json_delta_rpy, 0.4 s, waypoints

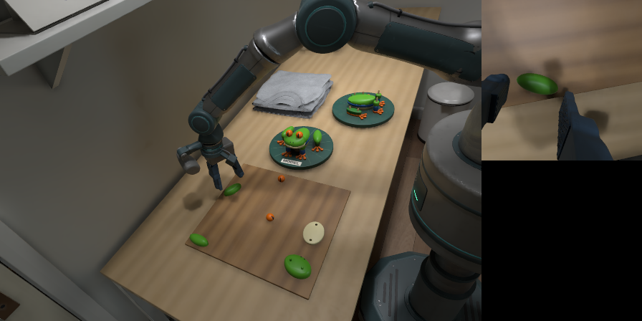R 722 120 67, 5 7 -100, 57 82 9, 64. Base. Camera 302 673 748, 38 -65 -66, -92 -35 -18

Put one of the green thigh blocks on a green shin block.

{"arm": {"position": {"x": -1.0, "y": 0.0, "z": -46.9}, "rotation": {"roll": -0.1, "pitch": 0.1, "yaw": -0.7}, "grip": 0.80}, "base": {"forward": 0.0, "left": -0.2, "turn_left": 0.0}}
